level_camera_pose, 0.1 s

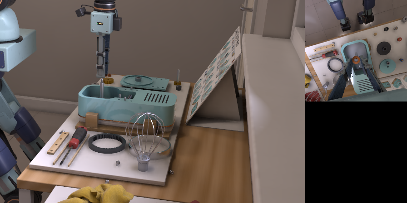R -127 455 1456, -1 100 0, 16 0 99, 29. Base. Camera 1366, 2 35 93, 100 -6 0
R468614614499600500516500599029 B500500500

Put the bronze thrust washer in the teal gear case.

R468615614499600500516500599023
